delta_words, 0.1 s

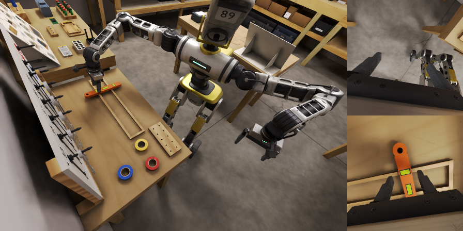R -356 702 695, -9 99 -7, -64 0 77, 58. L 413 549 280, 0 100 0, -82 0 58, 110. Base. Camera 760, 12 79 60, 99 -16 0

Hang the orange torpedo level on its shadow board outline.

R down 22 away 2 tipaway 4 tipright 5 L right 0 B500500500
